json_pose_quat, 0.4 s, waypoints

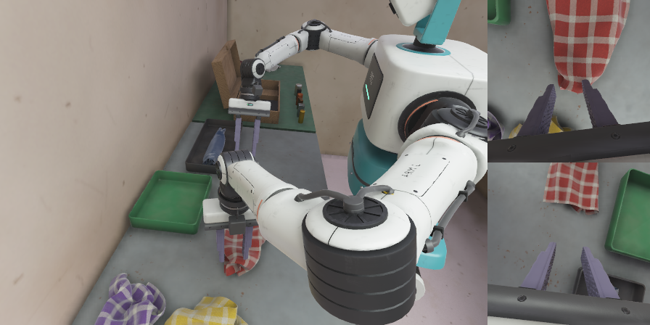R 450 -45 128, -7 39 -92, 95 30 6, 44. L 377 294 62, 0 0 -100, -90 -44 0, 45. Base. Camera 260 681 624, 21 -78 -58, -96 -28 4
{"right": {"position": [0.450, -0.045, 0.128], "rotation": [0.144, -0.572, -0.795, -0.143], "gripper": 0.044}, "left": {"position": [0.377, 0.294, 0.062], "rotation": [0.001, -0.847, 0.531, 0.000], "gripper": 0.045}, "base": [0.000, 0.000, 0.000]}

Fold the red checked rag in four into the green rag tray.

{"right": {"position": [0.430, -0.087, 0.141], "rotation": [0.295, -0.566, -0.724, -0.262]}, "left": {"position": [0.369, 0.240, 0.059], "rotation": [0.001, -0.927, 0.375, 0.001]}, "base": [0.000, 0.000, -0.001]}
